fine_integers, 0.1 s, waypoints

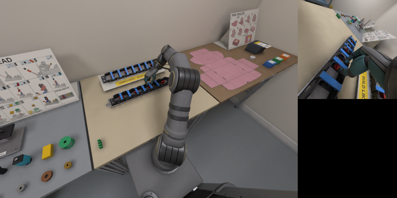R 459 -114 895, 0 9 -100, 1 100 9, 11, tips 13 22 104, 13 56 105, 5 36 60. Base. Head -27 52. Camera 7 123 1375, 55 -28 -78, -46 -89 0
45852,-11358,89502,-227,-31360,-1441,1116,1294,2234,10399,1275,5606,10519,542,3614,6002,0,0,0,-4772,9017

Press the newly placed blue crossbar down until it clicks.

45870,-11301,90910,-979,-31369,-1441,1934,1293,1631,10399,1275,6206,10519,542,3655,6185,4,1,1,-4728,9009
